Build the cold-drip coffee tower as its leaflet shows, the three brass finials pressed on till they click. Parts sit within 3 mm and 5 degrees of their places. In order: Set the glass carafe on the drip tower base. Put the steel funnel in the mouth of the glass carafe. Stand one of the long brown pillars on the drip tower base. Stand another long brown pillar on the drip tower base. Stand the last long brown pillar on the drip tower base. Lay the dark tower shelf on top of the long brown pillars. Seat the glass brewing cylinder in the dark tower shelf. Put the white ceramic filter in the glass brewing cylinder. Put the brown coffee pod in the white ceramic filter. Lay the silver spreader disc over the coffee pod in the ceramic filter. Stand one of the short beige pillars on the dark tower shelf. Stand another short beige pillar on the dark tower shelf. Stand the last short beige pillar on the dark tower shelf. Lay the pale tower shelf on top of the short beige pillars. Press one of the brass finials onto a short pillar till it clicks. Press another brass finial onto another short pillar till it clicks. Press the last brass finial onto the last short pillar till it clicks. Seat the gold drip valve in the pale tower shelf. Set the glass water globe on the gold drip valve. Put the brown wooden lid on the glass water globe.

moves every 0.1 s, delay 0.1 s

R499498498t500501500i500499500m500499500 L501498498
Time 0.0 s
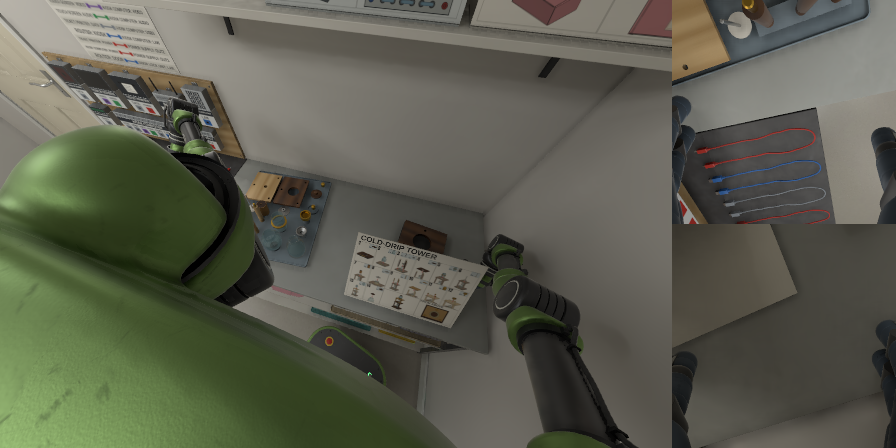C558 R630725317500600500558500582126t500425646i512574647m488574647e600619273 L367665408500600500442500418126t500575645i512426647m488426647e421605347 E536558

R503497502502499498500t500509500i500491500m500491500e498504499 L503497501501501501500
R509494509504497496500t500512500i500488500m500488500e497503499 L506494506503501503500
R517489519506495492500t500511500i500489500m500489500e496503500 L512490512506503505500
R524484529509494488500t500504500i500501500m500501500e495500504 L518486517509504508500
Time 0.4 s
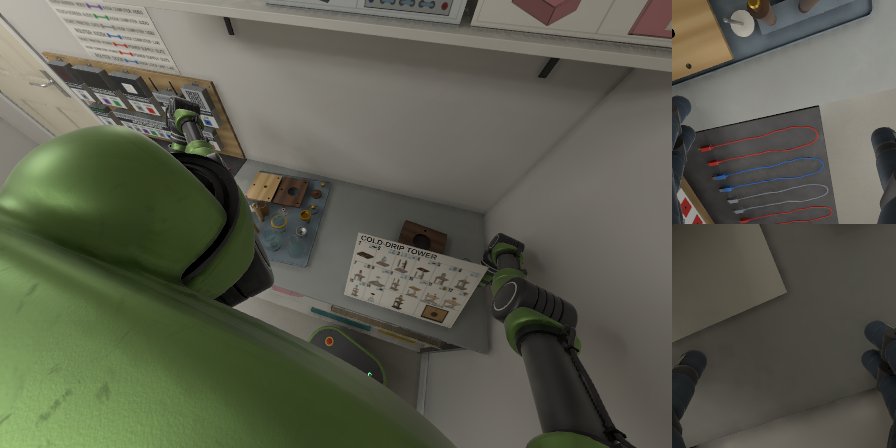C558 R633723320504600504555495583109t500436646i512562647m488562647e599620273 L369664410497600503441501419126t500575645i512426647m488426647e423608347 E536558

R528479538511494484500t500508501i500494501m500494501e492502503 L526484519511505509500
R528475544513495482500t500503500i500497500m500497500 L532483519512505511500
R524471546514497481500t500503499i500497499m500497499 L538484513514505511500
R520467547514499481500t500500499i500498499m500498499 L543485506515504511500
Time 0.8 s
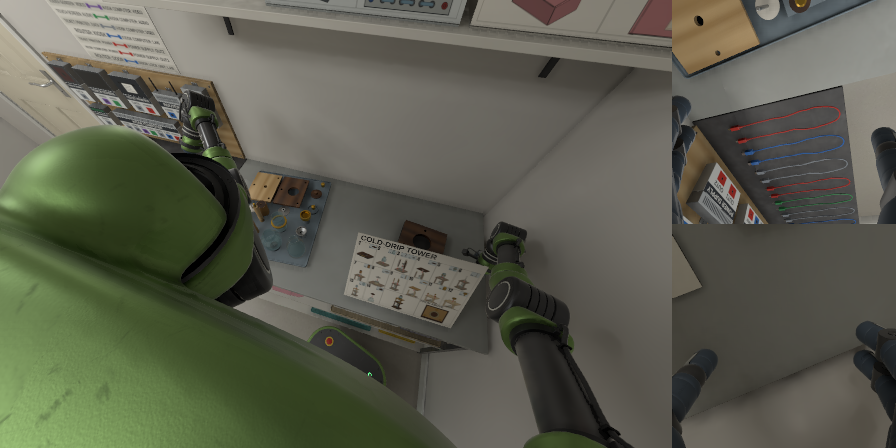C558 R643715336523595519547472584101t500441646i512559647m488559647e596622274 L379658418485597517436504423126t500575645i512426647m488426647e433620344 E536558

R514466543514503481500t500508501i500495501m500495501 L547489495515504510500
R507465540515507483500t500519501i500486501m500486501 L550494485514503509500
R500466533515511485500t500499500i500500499m500500499 L550500476513503508500
R495468527515514488500i500503499m500503499 L547503470512502506500
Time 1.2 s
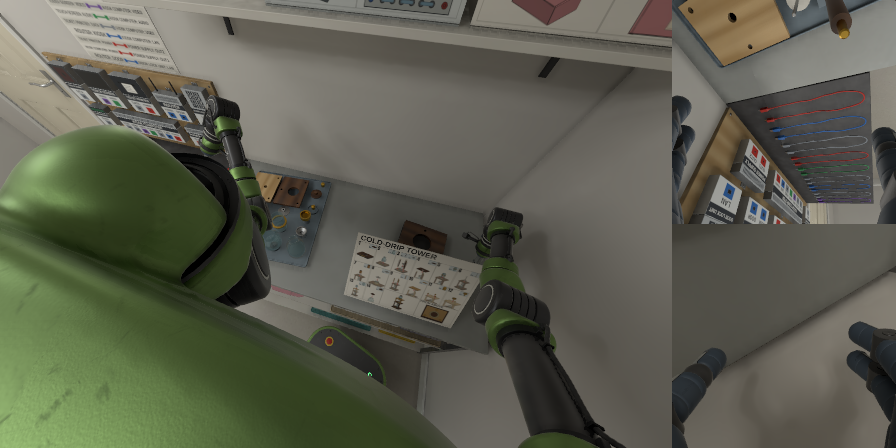C558 R646698349544584531545449574081t500453647i512551648m488551648e587621271 L395650416476590535431509428126t500575645i512426647m488426647e445631332 E536558

R492470519515517490500 L544507466511501505500
R489473514515518492500 L541509463509501503500
R488475508514519495500 L538512460507501502500
R487477503513519497500 L536513459506501501500
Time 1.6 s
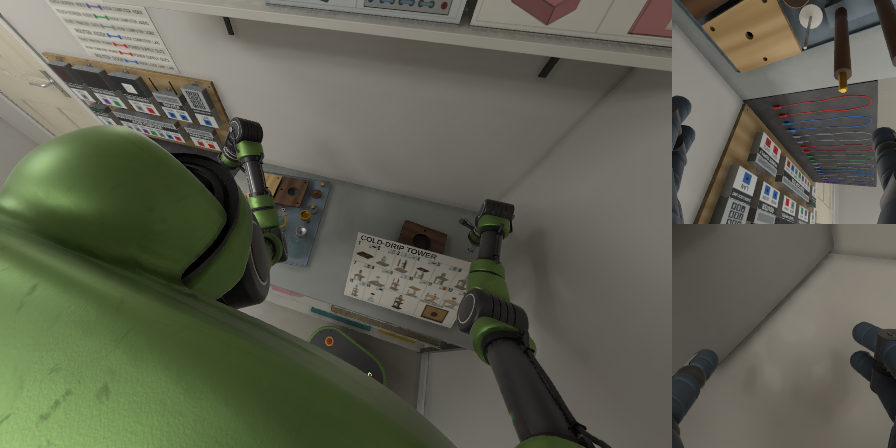C558 R643688356560573534552433553099t500441646i512557647m488557647e581627268 L410653404472584546429514431126t500575645i512426647m488426647e454644315 E536558

R487478498512520498500 L534515458506501501500
R486481495512521499500 L533515457505501500500
R486481492512521500500 L532516456504500499500
R487482489511521501500 L531517457503500498500
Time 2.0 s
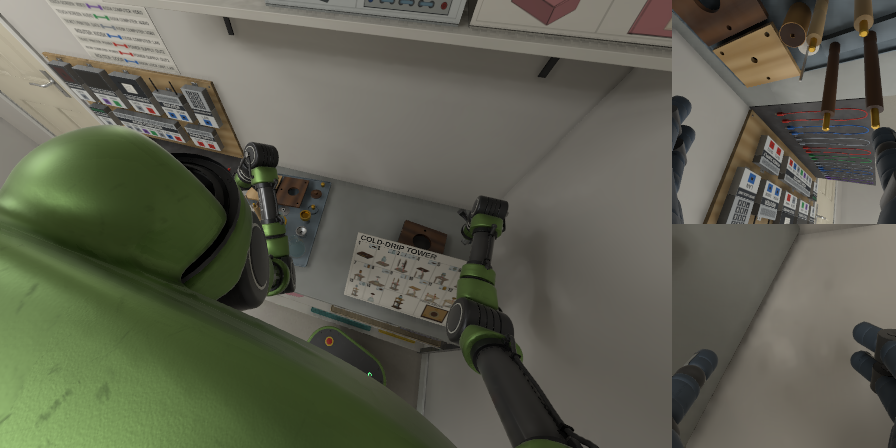C558 R638681355569567528561426528099t500441646i512557647m488557647e576632265 L421658390472581552429519432126t500575645i512426647m488426647e460651297 E536558

R487482487510521502500 L530518457503501498500
R488483485510521503500 L529518456502501497500
R488483483510521503500 L528518456501502497500
R489483481510521503500 L527519456501502496500
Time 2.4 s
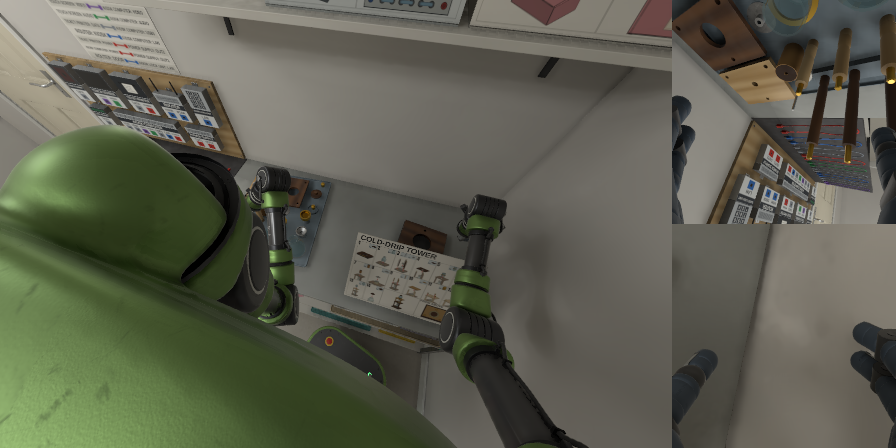C558 R634675350572567518567426502099t500441646i512557647m488557647e573636261 L432665375475580555429523434126t500575645i512426647m488426647e463653278 E536558

R489484480510522504500 L527520456500502496500
R489483480510522504500 L527521456500501495500
R490483479510521504500 L526521456499501494500
R490483478510521504500 L525521456498502494500
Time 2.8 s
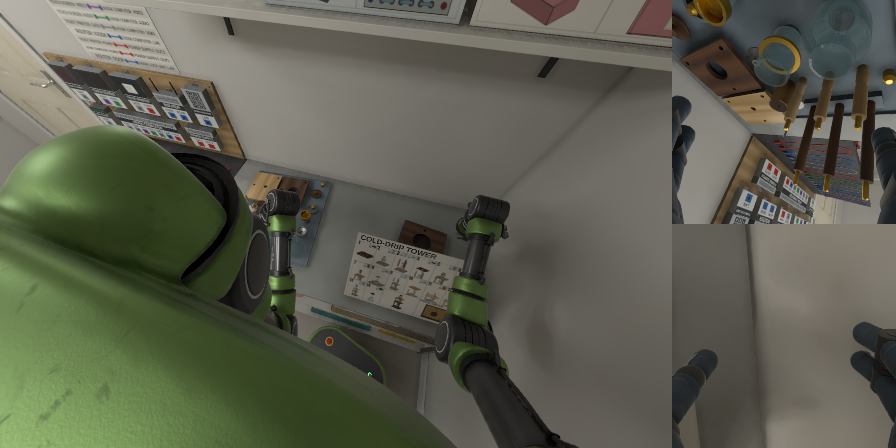C558 R630669343572569507568431475099t500441646i512557647m488557647e571639257 L442672360480581555429527435126t500575645i512426647m488426647e462652259 E536558

R491483477509521505500 L524521457497502494500
R492483477509521505500 L518516467497501495500
R494486481507517504500 L509509481
hold
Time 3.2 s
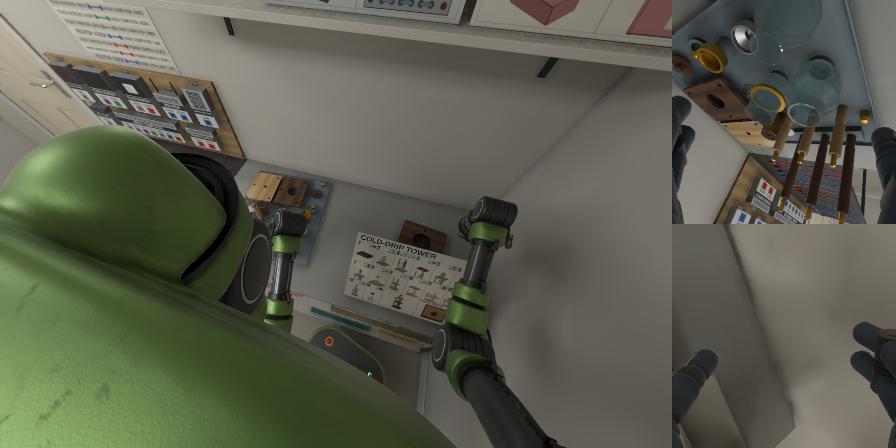C558 R627663336569573497562439451099t500441646i512557647m488557647e569641253 L448678348485583553430529435126t500575645i512426647m488426647e460649247 E536558

R499497496502504501500
L500500500
hold
hold
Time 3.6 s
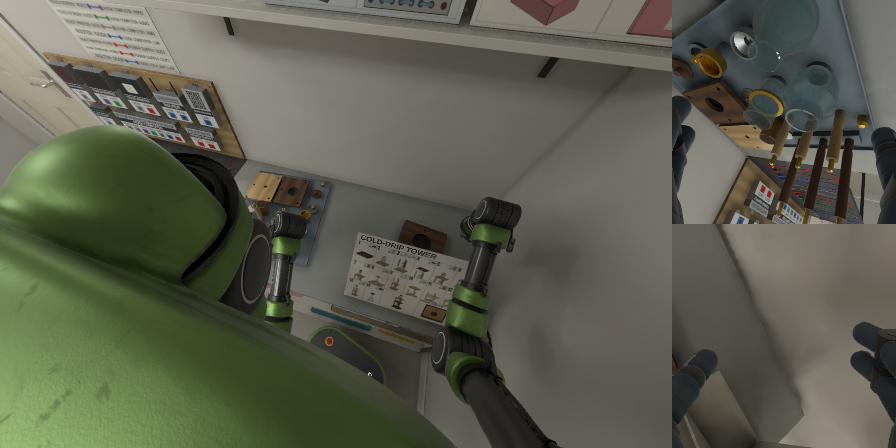C558 R627663335568573496561440448099t500441646i512557647m488557647e569641253 L449679348486584553430529435126t500575645i512426647m488426647e460649247 E536558

hold
R499499498
R499498498 L499498498
hold
